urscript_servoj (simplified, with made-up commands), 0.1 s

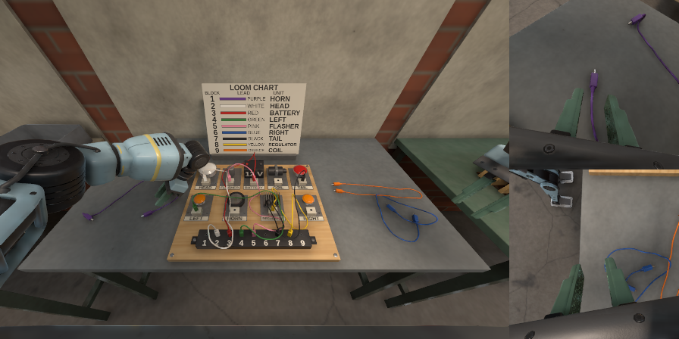R joints 130 86 -96 103 111 -99 95, 388 -463 232, -8 28 -96, 96 27 -1, 28. L joints 112 21 -119 65 85 -108 -20, 529 328 61, -34 67 -66, 89 45 0, 28. Torso joints 431. Base. Head 0 45. Camera 183 -1 544, 71 0 -70, 0 -100 0
right: servoj([2.2732, 1.5047, -1.6731, 1.8005, 1.9323, -1.7316, 1.6533])
right: rq_move(190)
left: servoj([1.9500, 0.3731, -2.0826, 1.1426, 1.4757, -1.8805, -0.3493])
left: rq_move(190)
set_torso([0.431])
set_base([0.000, 0.000, 0.0000])
set_head([-0.0001, 0.7782])

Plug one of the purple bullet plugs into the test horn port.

left: servoj([1.9313, 0.3460, -2.0908, 1.1002, 1.4744, -1.8951, -0.3499])
